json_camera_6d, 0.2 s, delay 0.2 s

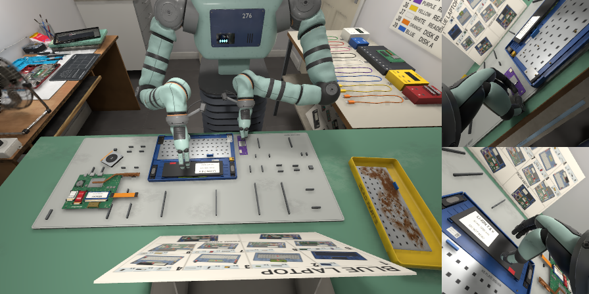R -109 37 666, 2 68 74, 7 73 -68, 45, tips 13 11 105, 18 68 106, 4 69 106. L 83 -39 816, 1 68 73, -5 -73 68, 3, tips 15 -27 90, 15 -48 92, 5 -37 54. Base. Camera 581, -1 -68 -73
{"right": {"position": [-0.109, 0.037, 0.666], "rotation": [0.998, -0.060, 0.033, 0.067, 0.733, -0.677], "gripper": 0.045, "thumb": [0.013, 0.011, 0.105], "index": [0.018, 0.068, 0.106], "middle": [0.004, 0.069, 0.106]}, "left": {"position": [0.083, -0.039, 0.816], "rotation": [-0.999, 0.045, -0.025, -0.050, -0.730, 0.682], "gripper": 0.003, "thumb": [0.015, -0.027, 0.090], "index": [0.015, -0.048, 0.092], "middle": [0.005, -0.037, 0.054]}, "base": [0.000, 0.000, 0.000]}

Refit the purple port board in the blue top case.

{"right": {"position": [-0.200, 0.030, 0.684], "rotation": [0.932, -0.277, 0.235, 0.363, 0.681, -0.636], "gripper": 0.065, "thumb": [0.013, 0.000, 0.105], "index": [0.018, 0.078, 0.106], "middle": [0.004, 0.078, 0.105]}, "left": {"position": [0.078, -0.053, 0.801], "rotation": [-0.999, 0.046, -0.025, -0.051, -0.729, 0.682], "gripper": 0.000, "thumb": [0.015, -0.033, 0.088], "index": [0.016, -0.042, 0.089], "middle": [0.005, -0.038, 0.053]}, "base": [0.000, 0.000, 0.000]}
